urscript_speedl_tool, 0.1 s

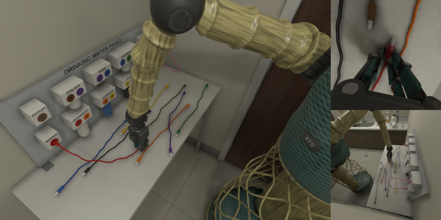R -88 844 563, 4 100 6, 80 0 -60, 23. Base. Camera 867, 3 72 69, 100 -4 0

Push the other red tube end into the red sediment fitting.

speedl(in_tool([-0.004, -0.009, 0.024, 0.00, 0.00, 0.00]), a=5)
rq_move(203)
set_base([0.000, 0.000, 0.00])
